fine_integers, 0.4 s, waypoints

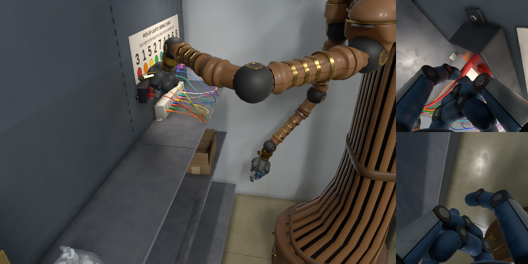R 442 -324 382, 30 -2 -95, -82 50 -27, 0, tips 0 28 137, 20 1 179, 0 -24 92, -20 0 178. L 871 159 1167, 48 -35 -80, 88 19 44, 0, tips 0 -28 136, 11 -7 178, 0 25 92, -10 -6 178. Base. Camera 380 1309 1641, 23 -85 -48, -97 -23 -5
44222,-32410,38171,-14353,24925,-2419,0,0,2778,13662,1996,54,17867,1,-2433,9214,-1988,21,17847,87137,15892,116680,16794,18628,835,0,0,-2770,13642,1078,-675,17802,49,2459,9198,-1006,-603,17772,0,0,0

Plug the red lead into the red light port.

44242,-32413,38136,-14355,24932,-2404,0,0,3458,12205,2003,49,17864,1,-2302,10477,-1996,14,17845,87727,15990,116697,16754,18616,887,0,0,-3437,12437,-387,-110,16939,45,2269,10447,333,-49,16977,13,-1,-2
